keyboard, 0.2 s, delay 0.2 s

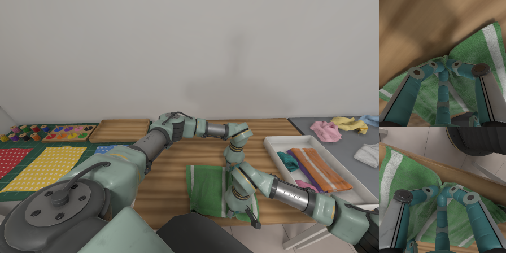R 170 620 229, 0 100 0, -99 0 17, 2, tips 0 -17 145, 6 2 146, -4 0 146. L 203 621 427, 0 100 0, 99 0 -17, 2, tips 0 15 146, 4 -2 146, -7 -2 146. Base. Head 37 39. Camera 1441, 0 63 77, 100 0 0

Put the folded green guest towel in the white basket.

R> d1 r17 w3 z7 L> a1 r16 w3 q1 z8
